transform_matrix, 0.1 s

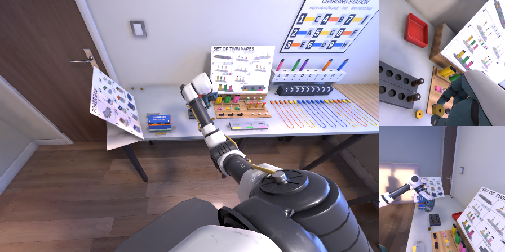R 531 -472 133, -17 -16 -97, 68 -73 0, 7, tips 15 31 124, 15 62 125, 7 45 64, -10 43 57, -22 41 52. Base. Head -32 47. Camera 77 -47 646, 55 -36 -75, -53 -85 2
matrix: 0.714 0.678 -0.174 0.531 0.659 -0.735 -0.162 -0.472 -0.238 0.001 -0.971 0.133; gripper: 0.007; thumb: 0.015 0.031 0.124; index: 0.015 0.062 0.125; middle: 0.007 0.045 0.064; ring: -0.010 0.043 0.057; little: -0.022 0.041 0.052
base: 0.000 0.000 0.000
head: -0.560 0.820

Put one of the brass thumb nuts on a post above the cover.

matrix: 0.714 0.678 -0.174 0.533 0.659 -0.735 -0.162 -0.464 -0.237 0.001 -0.971 0.133; gripper: 0.000; thumb: 0.016 0.038 0.122; index: 0.016 0.055 0.123
base: 0.000 0.000 -0.001
head: -0.559 0.821
